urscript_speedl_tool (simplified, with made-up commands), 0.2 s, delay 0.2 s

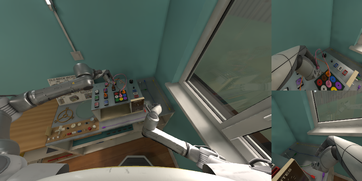R 128 649 401, -29 69 66, 92 2 39, 11, tips 15 31 134, 17 70 136, 7 47 80, -11 43 71. L -173 480 504, 47 88 -3, -7 0 -100, 0, tips 17 -38 134, 18 -60 135, 7 -48 68, -11 -46 60. Base. Head 0 49. Camera 1636, 0 75 66, 100 0 0

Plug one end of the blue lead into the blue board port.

right: speedl(in_tool([-0.120, 0.145, 0.125, -0.08, -0.30, 0.11]), a=5)
right: rq_move(228)
right: set_thumb([0.000, 0.000, 0.000])
right: set_index([0.000, 0.000, 0.000])
right: set_middle([0.000, 0.000, 0.000])
right: set_ring([0.000, 0.000, 0.000])
left: speedl(in_tool([-0.130, -0.133, -0.018, 0.07, -0.03, -0.09]), a=5)
left: rq_move(254)
left: set_thumb([0.005, -0.009, -0.005])
left: set_index([0.002, 0.011, -0.001])
left: set_middle([0.000, 0.000, 0.000])
left: set_ring([0.000, 0.000, 0.000])
set_base([0.000, 0.000, 0.00])
set_head([0.00, 0.00])
